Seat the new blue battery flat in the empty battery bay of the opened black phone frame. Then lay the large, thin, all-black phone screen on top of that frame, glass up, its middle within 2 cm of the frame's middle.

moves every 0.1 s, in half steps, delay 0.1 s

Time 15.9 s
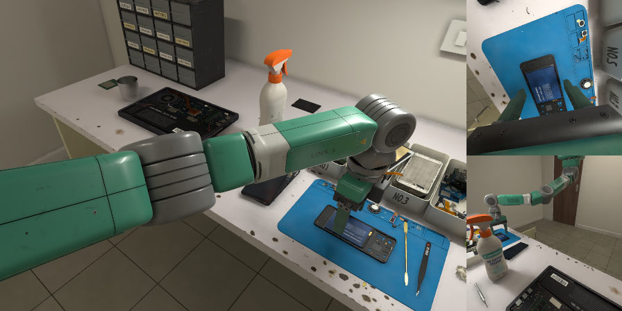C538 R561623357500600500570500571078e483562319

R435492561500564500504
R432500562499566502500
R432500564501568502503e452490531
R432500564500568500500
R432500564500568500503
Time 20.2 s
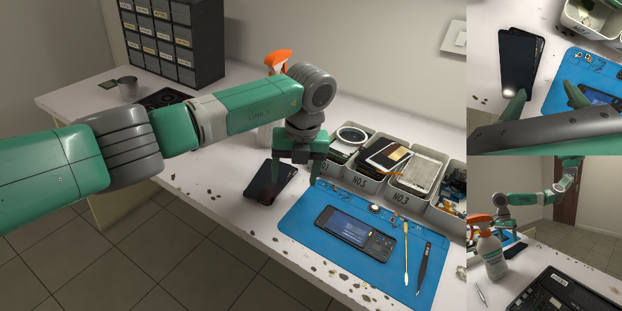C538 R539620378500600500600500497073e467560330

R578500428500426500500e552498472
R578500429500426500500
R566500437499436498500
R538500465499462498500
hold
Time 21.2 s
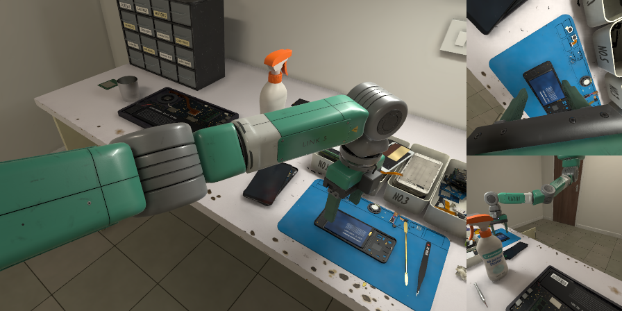C538 R559620359500600500580500560069e481561322

R454502543500540500500
R442502553500554500505
R428502565500566500500
R422502571500572500505
R420502573500574500500
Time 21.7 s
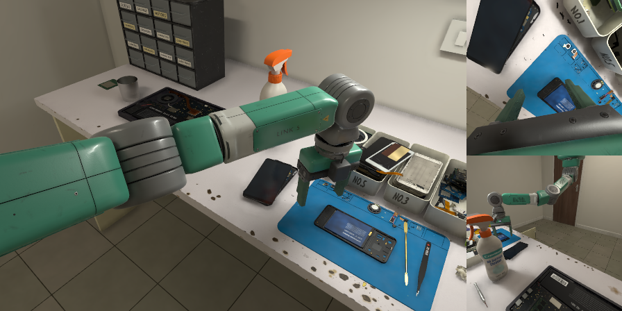C538 R548621370500600500596500528081e472561327

R422502572500572500504e453486527
R430502564501564502500e460484521
R442500555501554502500e469484516
R458500538500540500500e480490511
R470502527500530500500
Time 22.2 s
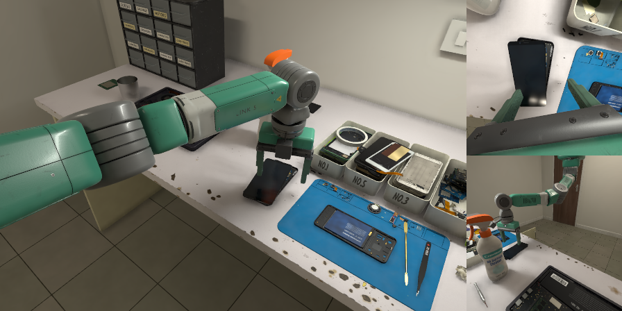C538 R530621386500600500596500471090e461559333

R480500518500520500500
R489500511500512500503
hold
R499500502
hold
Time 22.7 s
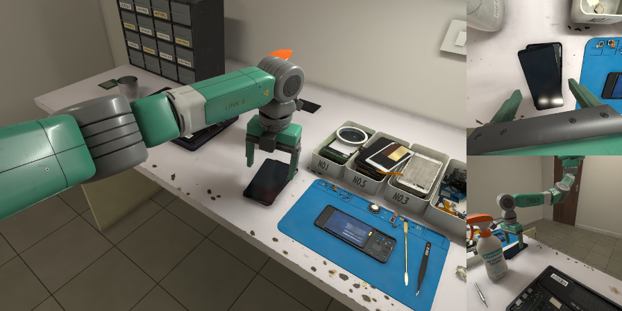C538 R525621391500600500590500456093e459558334

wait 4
R500516500500500500494
R500532500502500499492
R500538500
R500530500
R500520500
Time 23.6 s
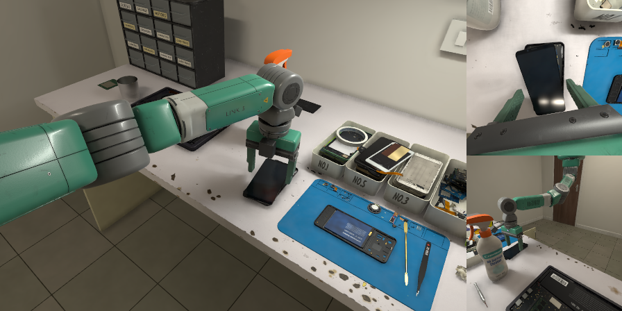C538 R525626391500600500590500456085e460560333

R500510500
R500504500
hold
hold
R500500500500500500496
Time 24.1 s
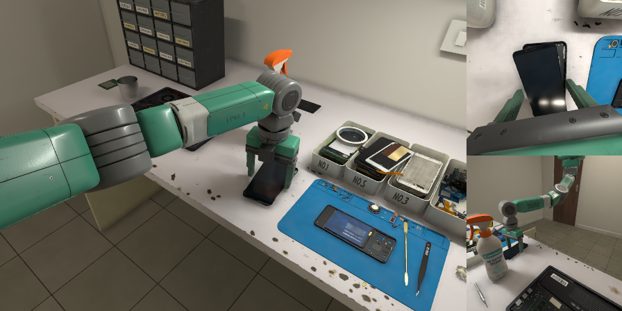C538 R525629391500600500590500456085e461560333

hold
R500500500500500500486
hold
hold
hold
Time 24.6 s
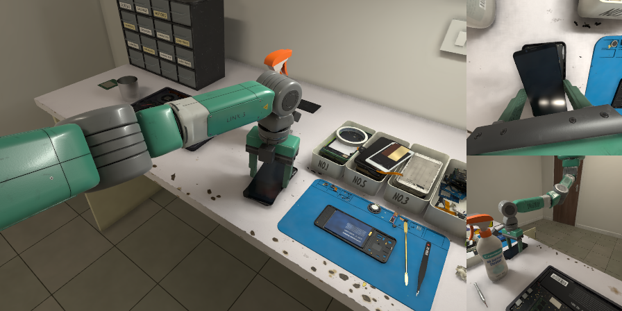C538 R525629391500600500590500456073e461560333

hold
hold
R500484500
R505468495499496502500
R520456482498480501500
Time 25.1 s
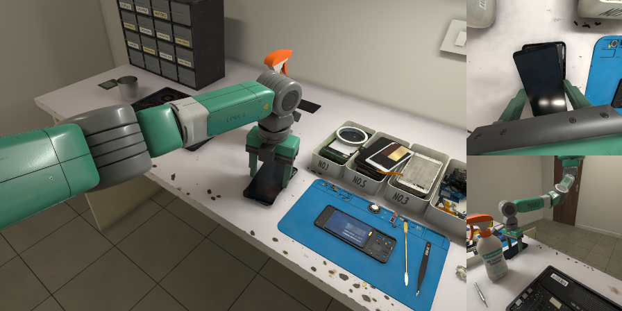C538 R525628391500600500590500456073e461560333

R540458464500462500500
R559474443500446500500
R573490431500434500500e535506484
R580498427500428500500e544504480
R578500429500428500500
